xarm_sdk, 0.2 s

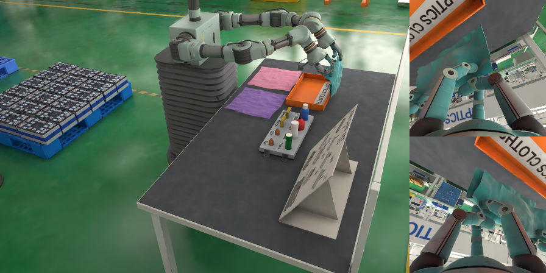R 784 -70 169, 63 0 -78, 0 100 0, 10, tips 0 23 113, 10 6 147, -4 -2 143. L 784 121 169, 63 0 -78, 0 100 0, 12, tips 0 -26 108, 8 -4 146, -7 -1 146. Base. Camera 1060 -1712 990, -43 69 -58, 88 47 -9
right.set_servo_cartesian([783.8, -69.9, 169.1, 179.9, 39.1, -180.0])
right.set_gripper_position(61)
right.move_thumb(0.0, 23.4, 112.9)
right.move_index(9.7, 5.6, 147.4)
right.move_middle(-4.2, -1.7, 142.5)
left.set_servo_cartesian([784.2, 121.0, 169.0, 180.0, 39.1, 179.8])
left.set_gripper_position(73)
left.move_thumb(0.0, -25.6, 107.9)
left.move_index(8.2, -4.3, 146.4)
left.move_middle(-7.4, -1.4, 145.9)
base.move(0.0, 0.0, 0.0)

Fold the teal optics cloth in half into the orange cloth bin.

right.set_servo_cartesian([799.0, -69.5, 152.9, 180.0, 41.8, -179.9])
right.set_gripper_position(2)
right.move_thumb(0.0, 23.4, 113.8)
right.move_index(3.7, 2.0, 144.4)
right.move_middle(-1.4, 0.9, 141.8)
left.set_servo_cartesian([800.0, 121.6, 153.8, 180.2, 41.8, 180.0])
left.set_gripper_position(3)
left.move_thumb(0.0, -25.6, 109.4)
left.move_index(3.6, -1.8, 143.8)
left.move_middle(-5.7, -3.5, 145.4)
